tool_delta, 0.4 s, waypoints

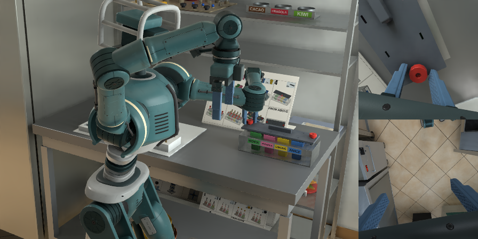R 120 438 1213, 0 100 0, 33 0 94, 110. L 323 808 2069, 0 100 -1, -94 0 -34, 39. Base. Camera 930, 1 36 93, 100 -2 0

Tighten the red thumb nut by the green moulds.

R500500500 L500500500500500455500 B500500500
